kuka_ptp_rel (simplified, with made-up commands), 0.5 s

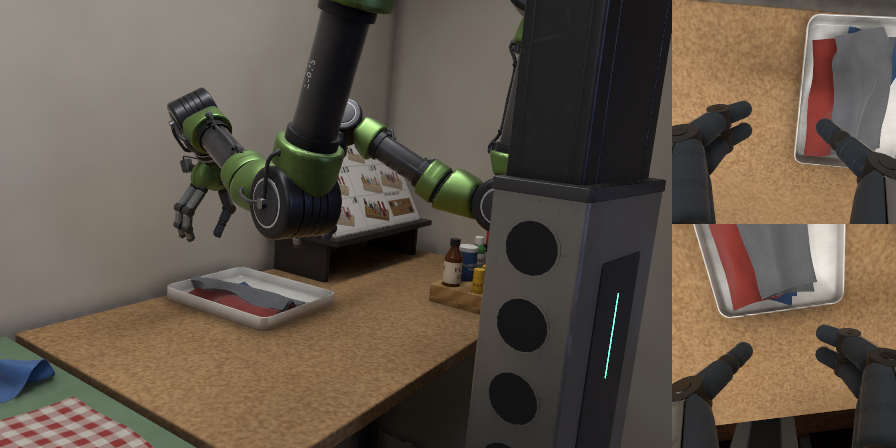R joints -21 -2 120 34 -100 113, 420 -37 978, 11 -5 -99, 13 -99 7, 60, tips 0 -39 146, 12 38 147, -12 38 147. L joints -7 12 103 32 -96 110, 559 122 979, 13 10 -99, 14 -99 -8, 61, tips 0 39 145, 12 -38 147, -12 -38 147. Torso joints 715. Base. Camera -419 752 1226, 69 -70 -19, -71 -71 6

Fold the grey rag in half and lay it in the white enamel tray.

R: PTP_REL {A1 3.91, A2 -6.28, A3 9.36, A4 2.26, A5 -1.56, A6 -2.62}
R: GRIP(80.7)
R: SET_thumb({thumb_x 0.0, thumb_y -8.4, thumb_z 0.1})
R: SET_index({index_x 0.0, index_y 7.8, index_z 0.1})
R: SET_middle({middle_x 0.0, middle_y 8.1, middle_z 0.1})
L: PTP_REL {A1 4.72, A2 -6.66, A3 11.79, A4 3.03, A5 -4.45, A6 -1.43}
L: GRIP(81.0)
L: SET_thumb({thumb_x 0.0, thumb_y 7.8, thumb_z 0.0})
L: SET_index({index_x 0.0, index_y -7.7, index_z 0.1})
L: SET_middle({middle_x 0.0, middle_y -7.7, middle_z 0.1})
